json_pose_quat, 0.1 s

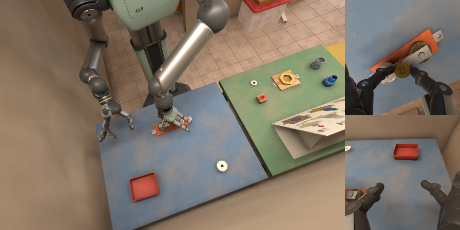R 423 -363 147, 82 -2 -57, -3 -100 0, 72, tips 0 -46 145, 23 100 131, 0 44 146, -23 100 131. L 460 -136 70, 0 0 -100, -73 -68 0, 28, tips 0 24 145, 23 -103 129, 0 -22 147, -23 -99 132. Base. Camera 799 -196 903, -40 9 -91, 45 88 -11
{"right": {"position": [0.423, -0.363, 0.147], "rotation": [0.004, 0.885, -0.013, 0.465], "gripper": 0.072, "thumb": [0.000, -0.046, 0.145], "index": [0.023, 0.100, 0.131], "middle": [0.000, 0.044, 0.146], "ring": [-0.023, 0.100, 0.131]}, "left": {"position": [0.460, -0.136, 0.070], "rotation": [0.001, -0.916, 0.401, 0.001], "gripper": 0.028, "thumb": [0.000, 0.024, 0.145], "index": [0.023, -0.103, 0.129], "middle": [0.000, -0.022, 0.147], "ring": [-0.023, -0.099, 0.132]}, "base": [0.000, 0.000, 0.000]}

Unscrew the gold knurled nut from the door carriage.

{"right": {"rotation": [0.005, 0.885, -0.013, 0.465], "thumb": [0.000, -0.045, 0.145], "index": [0.023, 0.104, 0.128], "ring": [-0.023, 0.104, 0.128]}, "left": {"gripper": 0.012, "thumb": [0.000, 0.017, 0.143], "index": [0.023, -0.100, 0.131], "middle": [0.000, -0.012, 0.144], "ring": [-0.023, -0.101, 0.130]}}
